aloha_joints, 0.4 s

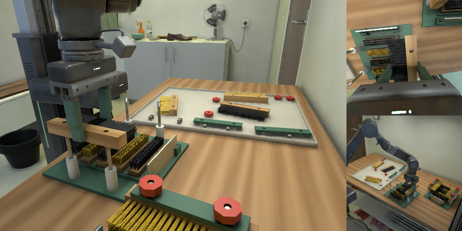R joints 46 52 69 -1 59 -40, 427 -472 118, -1 -1 -100, -9 -100 1, 63. Torso joints 434. Base. Camera 693 -799 301, -30 88 -38, 95 32 -1
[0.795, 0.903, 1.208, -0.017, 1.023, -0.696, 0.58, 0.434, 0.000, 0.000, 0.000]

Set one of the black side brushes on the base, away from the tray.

[0.793, 0.912, 1.210, -0.016, 1.012, -0.693, 0.49, 0.435, 0.000, 0.000, 0.000]
